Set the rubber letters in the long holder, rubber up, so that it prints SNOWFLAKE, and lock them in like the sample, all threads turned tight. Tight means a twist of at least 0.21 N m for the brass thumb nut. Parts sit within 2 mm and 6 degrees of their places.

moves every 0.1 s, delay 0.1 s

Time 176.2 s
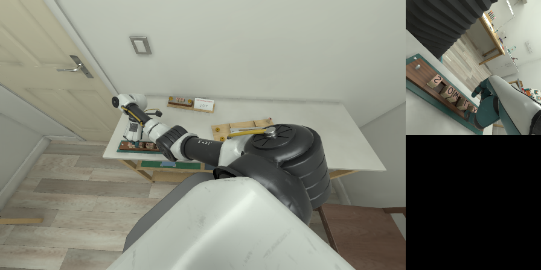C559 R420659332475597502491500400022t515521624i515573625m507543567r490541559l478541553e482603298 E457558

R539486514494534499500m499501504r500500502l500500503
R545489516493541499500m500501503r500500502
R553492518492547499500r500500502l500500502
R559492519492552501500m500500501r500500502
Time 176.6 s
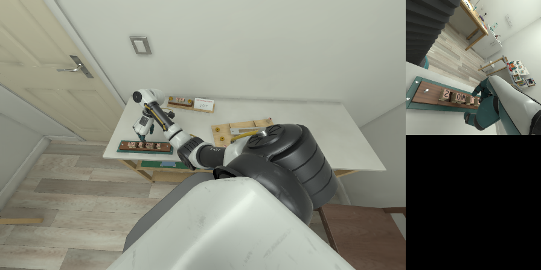C559 R434654338479598506450494413024t515519624i515574625m506543573r490541563l478540558e500617296 E457558

R563493519492556502500
R565494519492558503500r500500502l501500501
R563494517493556504500r500499501
R562495517495554504500
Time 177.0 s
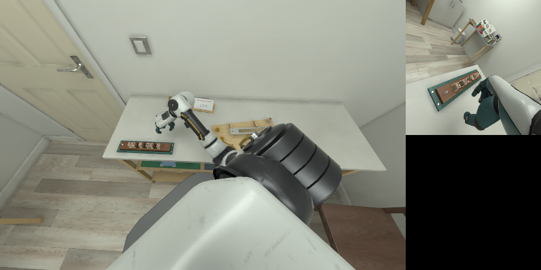C559 R460652347484598510403486478025t515519624i515574625m506543574r490541566l479539559e543627290 E457558

R558496516496551504500
R555497515497549504500
R553497514498547504500
R551498513498545504500
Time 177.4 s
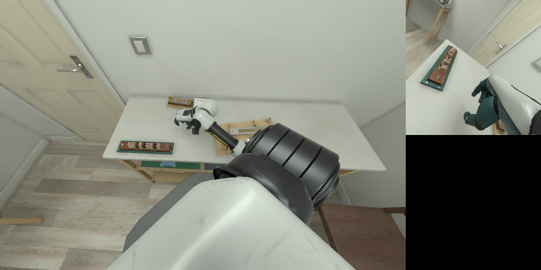C559 R482651354487598514412482543025t515519624i515574625m506543574r490540566l479539560e568622282 E457558

R551498513499545504500
R551499513499545503500
R554500513499547503500
R557500514499550504500
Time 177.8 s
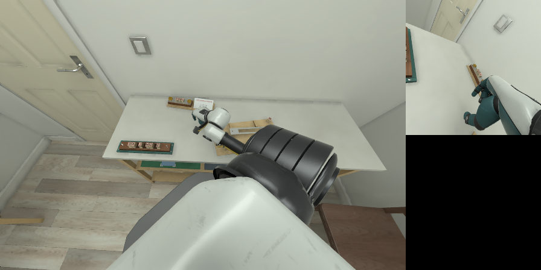C559 R500650358490598517446480582025t515519624i515574625m506543574r490540566l479539560e577618277 E457558

R562500515499553504500
R566500516500556504500
R569501516500558504500
R570502516500559504500
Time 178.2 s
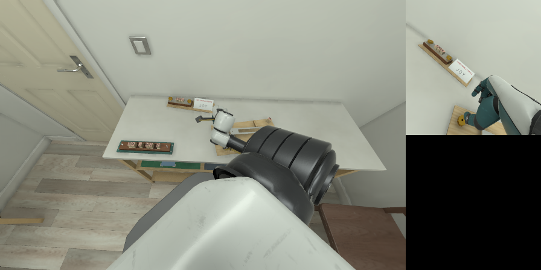C559 R527651365498598520521481596025t515519624i515574625m506543574r490540566l479539560e585612280 E457558

R570501515501558505500
R572502515501559505500
R572502513502558505500
R573502513502558505500
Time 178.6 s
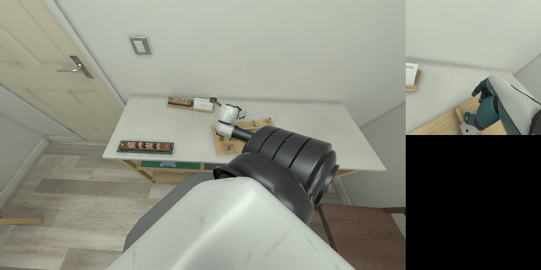C559 R551652370504598520577485562025t515519624i515574625m506543574r490540566l479539560e589604290 E457558

R573503512503558505500
R574503512504558504500
R573504510506557504500
R569505509507553504500
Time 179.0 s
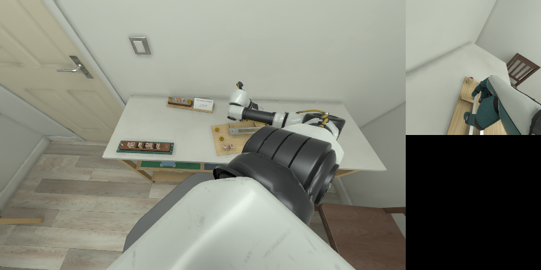C559 R579654374511598518599491490025t515519624i515574625m506543574r490540566l479539560e594586306 E457558

R561507507507546503500
R549510505505537502500
R534511502503526501500
R519510500502515500500
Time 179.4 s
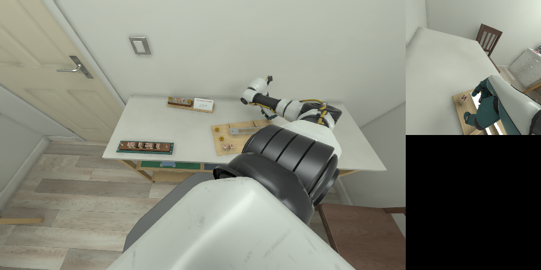C559 R603658378517597517574499433025t515519624i515574625m506543574r490540566l479539560e590586311 E457558

R508506499501507499500
R502502498
hold
hold
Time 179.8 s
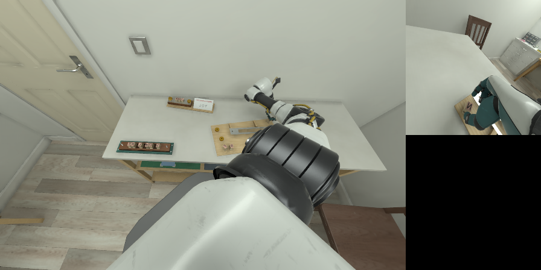C559 R609661378519597516564500423025t515519624i515574625m506543574r490540566l479539560e584592312 E457558

hold
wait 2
R498497499
R497497499
hold
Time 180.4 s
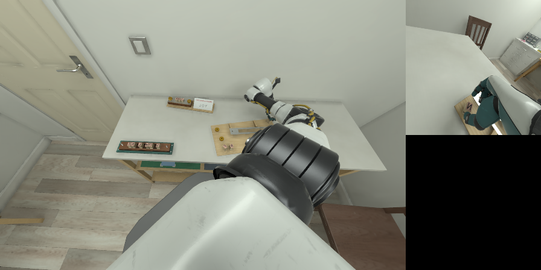C559 R609661379520597516564500423025t515519624i515574625m506543574r490540566l479539560e584592312 E457558

hold
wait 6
R499502498t500504500i500496500
R499507497501501500500
R499512497t500504500i500496500
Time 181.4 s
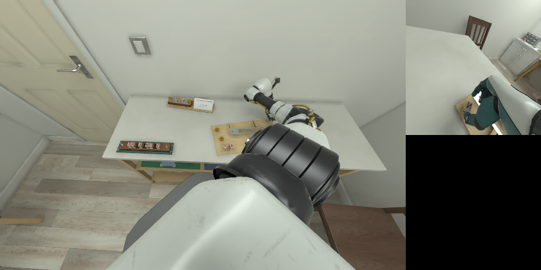C559 R608662379520597516564500423023t515520624i515573625m506543574r490540566l479539560e584592312 E457558

R500512498t500503500i500496500
R499509499t500503500i500496500
R499505499t500503500i500496500
R498501498t500503500i500496500
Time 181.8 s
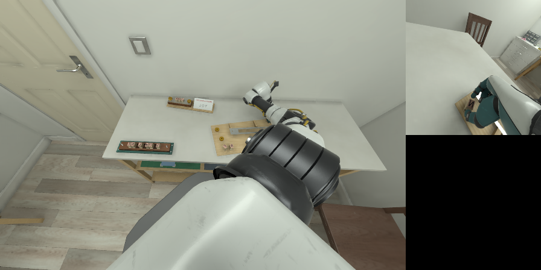C559 R608667378520597517563501423016t515524624i516568625m506543574r490540566l479539560e580596312 E457558

R499499498500500499500t500503500i500496500
Rt500503500i500496500
Rt500498500i500495500
Ri500495500
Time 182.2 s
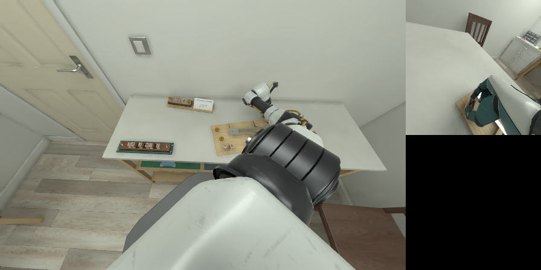C559 R608668378520596517563500423011t516528624i516564625m506543574r490540566l479539560e579598312 E457558

R499496499t500503500i500498499
R499483499t500508499i500495498m500500498r500501498l500500498
R498469500500498500500t500513497i501491496m500500497r500500497
R490456507496488497500m500500497r500500497l501500497
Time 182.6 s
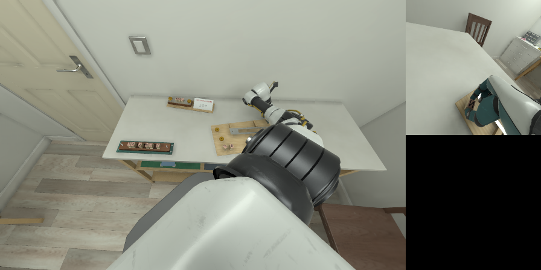C559 R608666378520597517563500423010t515527624i516561625m506544574r490540565l479539559e580596312 E457558

R477454515492477495500i502489497m500500497r500500497
R459463517491465494500t501510498m500500497r500500497l501500498
R446476514493458496500m500500497r500500497l500500498
R438488503495456498500m500500497r500500497l500500498
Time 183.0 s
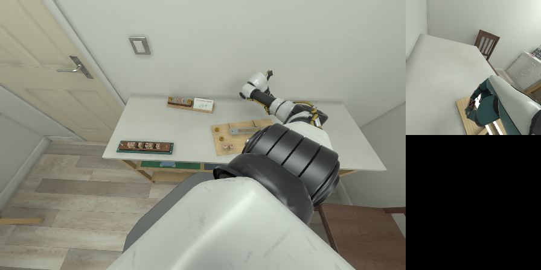C559 R600651383521597515581491442008t515528624i516561625m506544570r490540562l479540556e585589313 E457558

R437494495497460502500
R437497488497464505500t502511497m500500497r500501497l500501498
R438498484497468507500
R438500481497470509500m500500497l500501498
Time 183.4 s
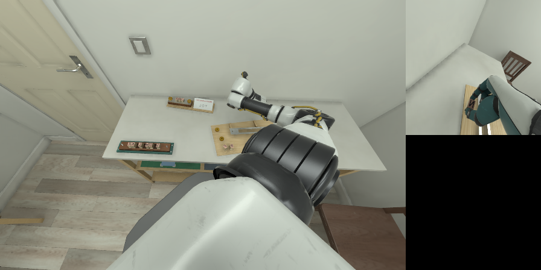C559 R577648383511598519599490493009t515528624i516560625m506544566r491540559l479540554e590589308 E457558

R439502480496472510500
R440503479495474511500m500501498r499501499l500501499
R441504478495476511500
R448505480495480510500
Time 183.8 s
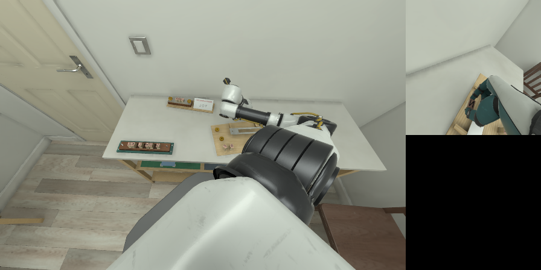C559 R553649375493599514595503531009t515528624i516560625m506544563r490541557l479541552e591593304 E457558

R456506482495483508500r500502499l500500499
R469507488496489505500
R480507492498493504500
R490505496499497502500
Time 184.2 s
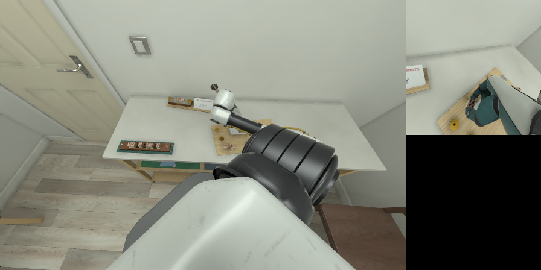C559 R536651368480598505584515551009t515528624i516560625m506545563r490543556l478542551e584606297 E457558

hold
hold
R499498500
hold
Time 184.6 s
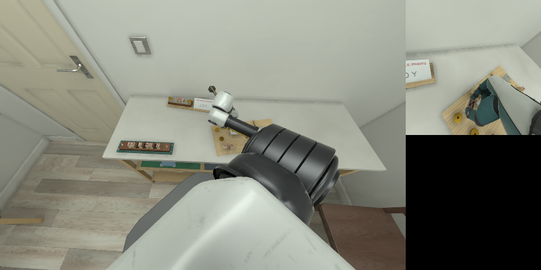C559 R534653366478597503583517554009t515528624i516560625m506545563r490543556l478542551e582608295 E457558

hold
R499499500
R499500501
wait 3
B500500501
B500502508
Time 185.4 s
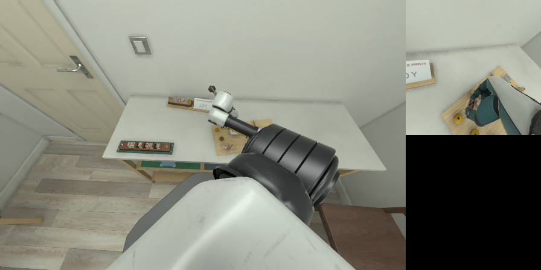C559 R534653367478597503583517553009t515528624i516560625m506545563r490543556l478542551e582608295 E457558

B499505520
B498508536
B498511550
B498514561
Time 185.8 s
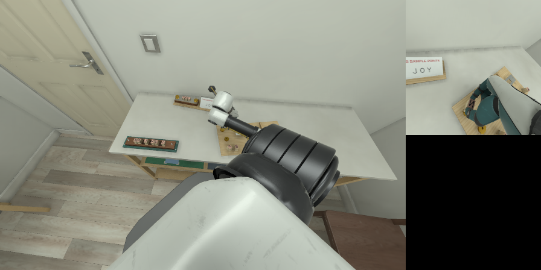C559 R533653367478597503583517553009t515528624i516560625m506545563r490543556l478542551e583608294 E457558

B497516568
B496518574
B496518577
B496517576
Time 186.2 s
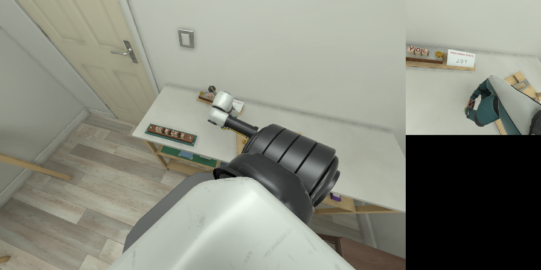C559 R533653367478597503583517553009t515528624i516560625m506545563r490543556l478542551e584609293 E457558

B497516569
B498514561
B498512551
B498509538
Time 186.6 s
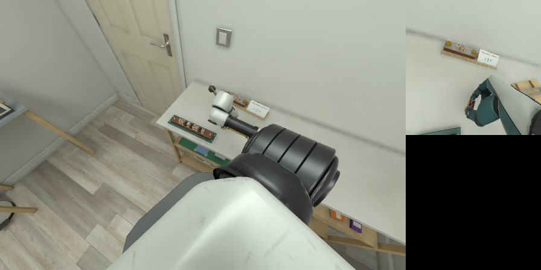C559 R534653367478598503583517553009t515528624i516560625m506545563r490543556l478542551e584608295 E457558

B499505521
hold
hold
hold
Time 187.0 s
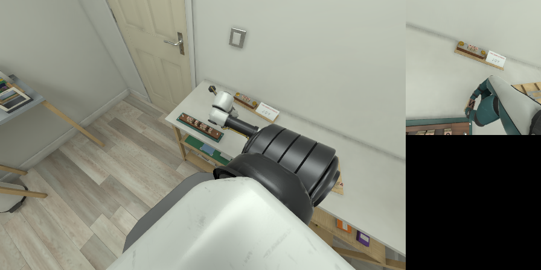C559 R534653367478598503583517553009t515528624i516560625m506545563r490543556l478542551e582608296 E457558

hold
hold
R489492502504492499500
R478487504507484497500t502512497i501491497
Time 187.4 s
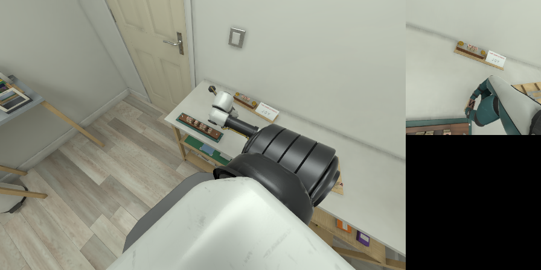C559 R534653367478598503583517554009t515528624i516560625m506545563r490543556l478542551e582608295 E457558

R462492497511477497500
R452501486512474497500
R454510479511478498500
R463514479509484499500
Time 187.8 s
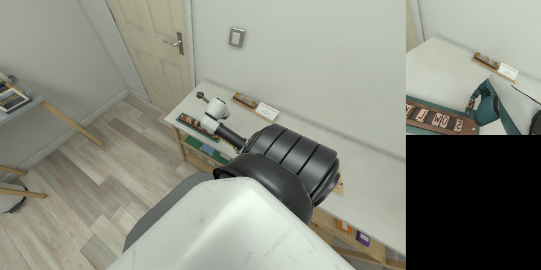C559 R519651365479597510563505578009t516529624i516561625m506545563r490543556l478542551e570620286 E457558

R478516486505491500500
R490514492
R497508498501499500500
hold
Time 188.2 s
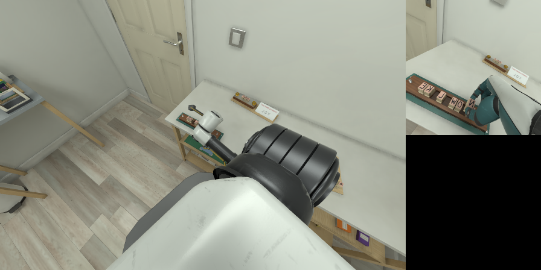C559 R512657360479597514554500584009t516529624i516561625m506545563r490543556l478542551e559628271 E457558

hold
hold
Rt500511497i501490497
hold
hold
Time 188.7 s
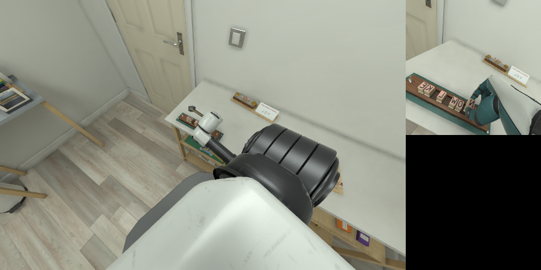C559 R512657360479597514554500584009t516529624i515561625m506545563r490543556l478542551e559628271 E457558

hold
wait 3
R498499500
R497500501
R497502502
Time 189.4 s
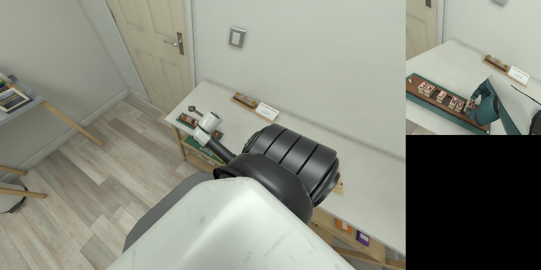C559 R512657361479597514554500584009t515529624i515561625m506545563r490543556l478542551e558628271 E457558

R498503501
R499505500
R499505499
R499505499
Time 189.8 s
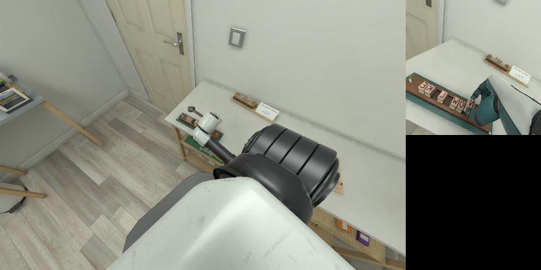C559 R511660361479597514554500584009t515529624i515561625m506545563r490543556l478542551e557628271 E457558

R499504499
R499505499
R499505500
R499505500
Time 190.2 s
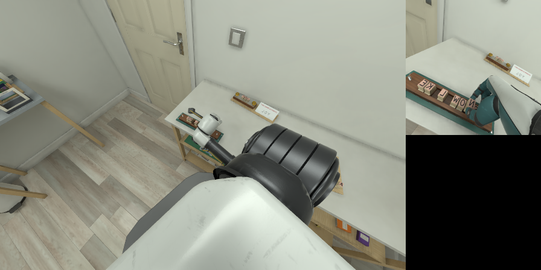C559 R511662361478597514554500584009t515529624i515561625m506545563r490543556l478542551e557629270 E457558

R499505500
R499504499
R499504499
R500505500
